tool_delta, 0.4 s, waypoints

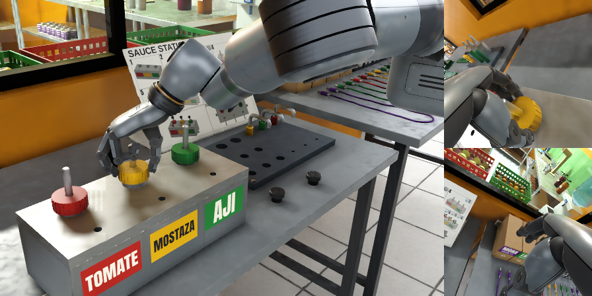R 347 77 1352, 0 100 -1, -49 1 87, 96, tips 17 -13 122, 29 106 123, 6 107 125, -18 107 121. L -153 385 728, -1 100 1, 99 1 13, 49, tips 17 -14 123, 27 -80 124, 6 -79 124, -13 -40 65. Base. Camera 543, 1 43 90, 100 -3 0

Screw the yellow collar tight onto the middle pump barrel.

R499500500500500500500r500500500 L500501499500500501485t501485498i499509499m500510498r500500496 B500500500
